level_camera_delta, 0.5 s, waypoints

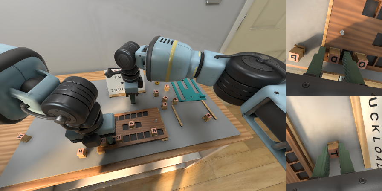R -48 366 321, -1 100 0, -11 0 99, 17. L -133 359 127, -1 100 0, 98 1 19, 34. Base. Head 0 47. Camera 1223, 0 73 68, 100 0 0

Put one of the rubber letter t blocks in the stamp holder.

R506458492500499500483 L488467501500502499500 E500500
